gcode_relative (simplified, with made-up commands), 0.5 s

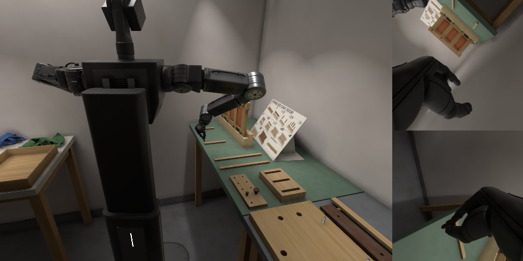R 338 -303 122, 16 -34 -93, 72 69 -13, 3, tips 15 28 104, 14 48 105, 6 38 53, -9 36 47, -18 35 43. L 631 338 336, 94 -33 -1, 33 93 18, 22, tips 12 -15 104, 13 -63 105, 6 -36 62, -8 -34 55, -17 -32 50. Base. Camera -778 -290 640, 92 2 -39, 3 -100 0

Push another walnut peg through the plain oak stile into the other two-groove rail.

T1 G91 G1 X100.0 Y-36.6 Z44.7 A-17.1 B-9.2 C-2.8 S0.0
T1 M100 (thumb) -1.3 -0.9 0.7
T2 G91 G1 X0.0 Y0.0 Z0.0 A0.0 B0.0 C0.0 S21.6
